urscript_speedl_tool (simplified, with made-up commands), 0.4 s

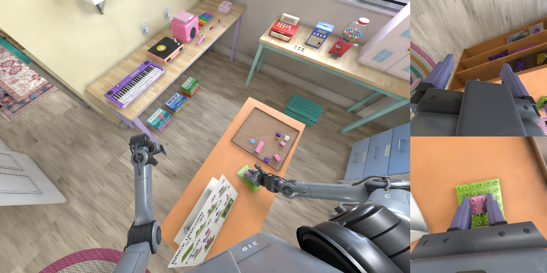R 281 912 140, -32 87 39, 77 0 63, 31. L -286 772 221, 0 100 0, 92 0 39, 94. Base. Camera 1732, 0 92 40, 100 0 0

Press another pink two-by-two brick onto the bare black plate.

right: speedl(in_tool([-0.010, 0.001, 0.021, 0.00, 0.00, 0.00]), a=5)
right: rq_move(255)
left: speedl(in_tool([0.000, 0.000, 0.000, 0.00, 0.00, 0.00]), a=5)
left: rq_move(0)
set_base([0.000, 0.000, 0.000])
